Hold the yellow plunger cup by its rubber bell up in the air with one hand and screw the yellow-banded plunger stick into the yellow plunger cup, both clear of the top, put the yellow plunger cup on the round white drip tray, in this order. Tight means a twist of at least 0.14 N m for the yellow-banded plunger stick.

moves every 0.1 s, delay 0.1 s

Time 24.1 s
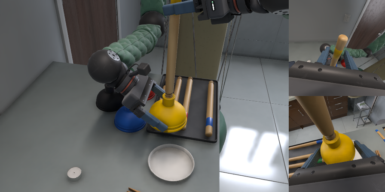C538 R519625387578559481476500403106e512614518 L516550389424539552557500582046e648571440

L499492501482500475500e496449472
L500498501482500474500
L501501501482500474500
L501502501483500475500
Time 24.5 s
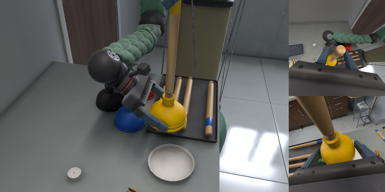C538 R519625387578559481476500403106e512614518 L516548389446575537557500582046e649550429

L501501501483500475500
L501502500483500475500
L501502500484500477500
L502501500486500479500
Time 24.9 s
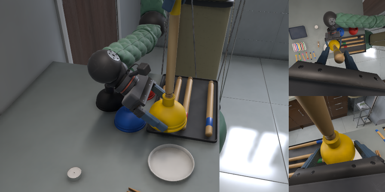C538 R519625387578559481476500403106e512614518 L516550388478596515557500582046e643534422

L502500501489500484500e481476493
L501499501492500489500e486476494
L501499501495500493500
hold
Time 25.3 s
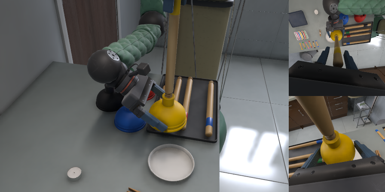C538 R519625387578559480476500403106e512613518 L517550388500600500556500583046e637522419

hold
hold
L499498501500500500460
L499498502500500500460
L499498502500500500460
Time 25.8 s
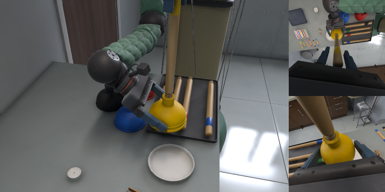C538 R519625387578559480476500403106e512613518 L517551388501600500556500583031e637521419

L500498502500500500478
hold
hold
L499499502500512500500e498485497
